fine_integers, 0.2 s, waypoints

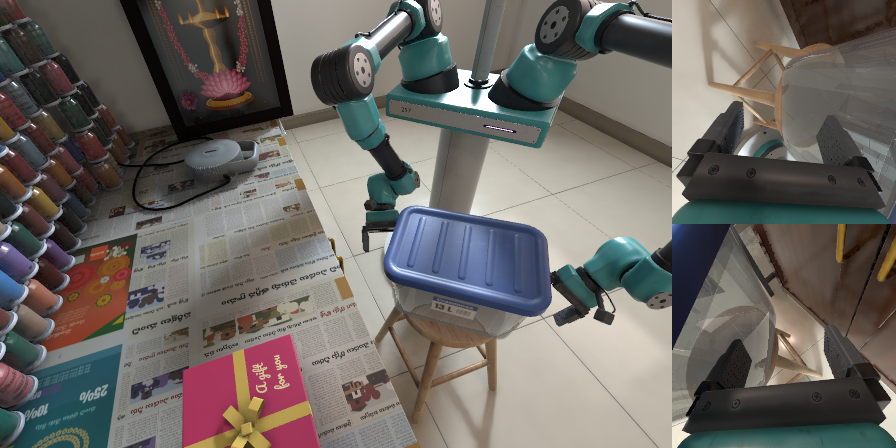R 528 -46 558, 78 42 -47, 38 -91 -18, 90. L 493 376 543, 41 -51 -76, 1 -83 56, 90. Camera 1108 238 1283, -57 -44 -70, -55 83 -8
52810,-4581,55779,-23970,-3463,-13701,9027,49349,37578,54316,25009,1755,5387,9044

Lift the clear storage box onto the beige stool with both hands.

52894,-3781,55279,-23939,-3432,-13646,9400,49300,36469,53711,24977,1574,5429,9400
